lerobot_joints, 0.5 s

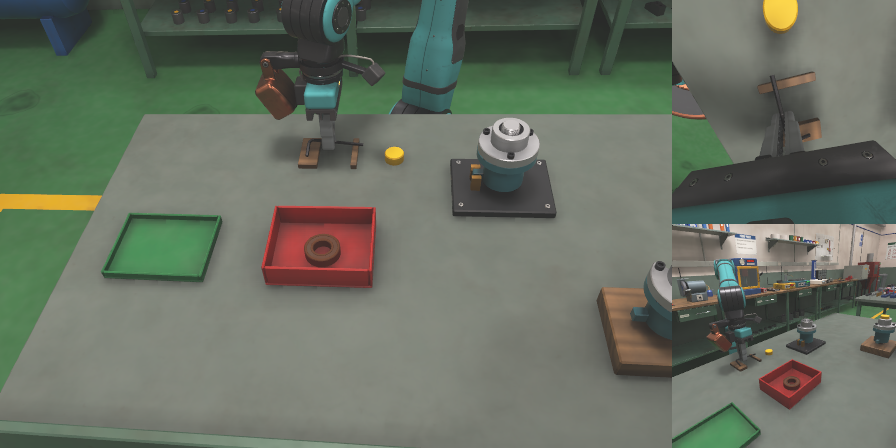R joints 23 -23 129 3 71 62, 399 -134 21, 8 1 -100, 99 7 8, 5. Camera 1178 55 662, -67 -16 -73, -16 98 -7
{"j1.pos": 23.1, "j2.pos": -23.4, "j3.pos": 128.5, "j4.pos": 2.6, "j5.pos": 70.6, "j6.pos": 62.0, "grip.pos": 5}

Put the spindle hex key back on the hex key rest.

{"j1.pos": 21.8, "j2.pos": -21.6, "j3.pos": 127.7, "j4.pos": 0.3, "j5.pos": 73.7, "j6.pos": 63.9, "grip.pos": 5}
